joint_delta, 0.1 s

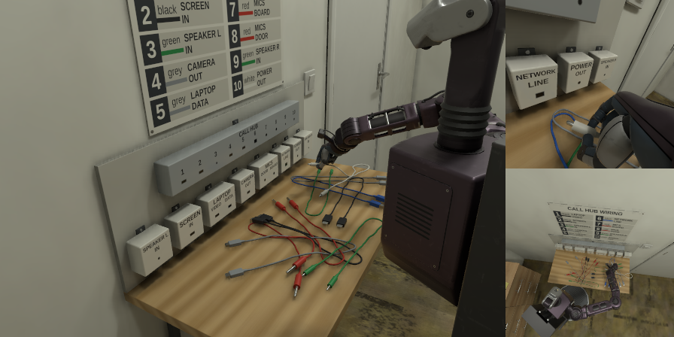R joints 97 44 -113 93 51 -48 111, 630 -169 924, 23 39 -89, 85 -52 -1, 0, tips 15 30 89, 16 47 92, 5 38 53, -9 35 47, -18 35 43. Torso joints 628. Base. Camera -294 518 1422, 82 -40 -40, -46 -89 -5

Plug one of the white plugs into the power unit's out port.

R512399459375540377638501t503521485i505479482m500500501r500500500l500500500 T499 B500500500
